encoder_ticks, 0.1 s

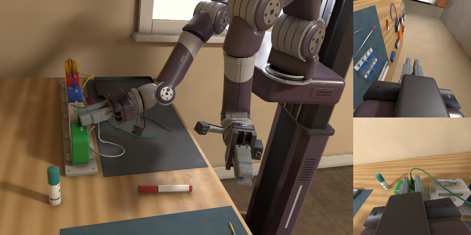R joints -45 55 69 16 -142 44 156, 582 195 122, 93 31 -20, 32 -95 0, 18. L joints 32 19 84 88 47 -97 98, 257 503 181, 20 98 -1, 1 1 100, 10. Torso joints 806. Camera 511 1019 602, -18 -85 -49, -98 14 11
1538,2672,2834,2232,435,2551,3824,18,2411,2265,3008,3051,2583,941,3162,10,806

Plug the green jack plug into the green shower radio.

1534,2653,2855,2238,435,2560,3829,18,2412,2265,3008,3051,2583,941,3162,10,806
